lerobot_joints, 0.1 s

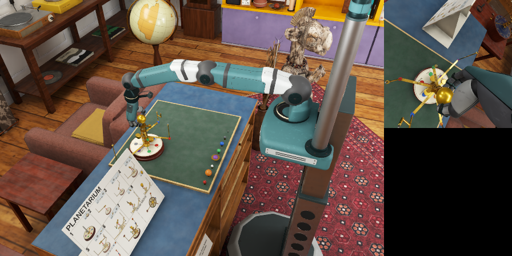R joints -6 78 32 65 -71, 742 47 222, -5 -58 -81, 23 79 -58, 37, tips 14 20 124, 24 71 125, 6 72 125. Torso joints 863. Base. Camera 12 1090 1241, 30 -69 -66, -93 -37 -4
{"j1.pos": -6.2, "j2.pos": 78.2, "j3.pos": 31.6, "j4.pos": 64.8, "j5.pos": -71.4, "grip.pos": 38, "thumb_x.pos": 13.5, "thumb_y.pos": 19.8, "thumb_z.pos": 124.2, "index_x.pos": 23.8, "index_y.pos": 71.3, "index_z.pos": 125.3, "middle_x.pos": 6.4, "middle_y.pos": 72.1, "middle_z.pos": 125.5, "t1.pos": 862.8, "forward.pos": 0.0, "left.pos": 0.0, "turn_left.pos": 0.0}

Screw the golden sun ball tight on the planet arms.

{"j1.pos": -4.8, "j2.pos": 77.2, "j3.pos": 33.4, "j4.pos": 61.0, "j5.pos": -43.3, "grip.pos": 23, "thumb_x.pos": 17.4, "thumb_y.pos": 40.2, "thumb_z.pos": 119.4, "index_x.pos": 22.3, "index_y.pos": 60.6, "index_z.pos": 122.6, "middle_x.pos": 6.2, "middle_y.pos": 61.9, "middle_z.pos": 122.2, "t1.pos": 862.8, "forward.pos": 0.0, "left.pos": 0.0, "turn_left.pos": 0.0}
